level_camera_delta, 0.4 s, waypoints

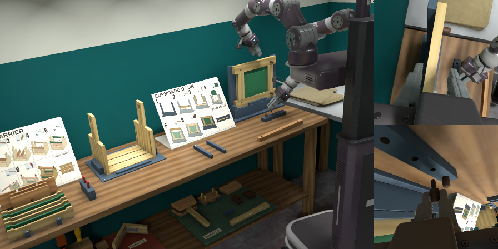R 411 758 1992, -67 74 -3, 7 3 -100, 14. L 356 470 2107, 45 84 30, 54 1 -84, 42. Base. Camera 832, -4 38 92, 100 9 0

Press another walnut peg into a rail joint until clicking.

R472452499530474465486 L500500500
